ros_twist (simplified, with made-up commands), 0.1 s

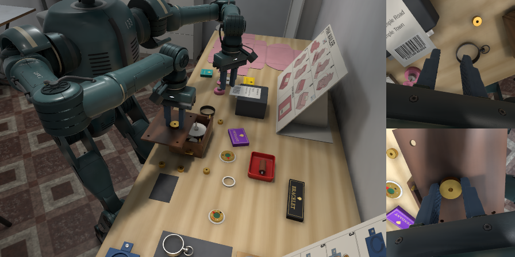R 350 6 127, 0 -1 -100, -92 -40 1, 29. L 344 291 130, 0 -1 -100, -32 -95 1, 30. Base. Camera 804 -472 646, -48 60 -63, 77 64 2

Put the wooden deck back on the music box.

right_twist: {linear: {x: 0.033, y: 0.205, z: -0.008}, angular: {x: 0.00, y: 0.00, z: 0.00}}
right_gripper: {position: 0.000}
left_twist: {linear: {x: -0.021, y: 0.181, z: 0.012}, angular: {x: -0.01, y: -0.01, z: 0.89}}
left_gripper: {position: 0.030}
cmd_vel: {linear: {x: 0.000, y: 0.000}, angular: {z: 0.00}}
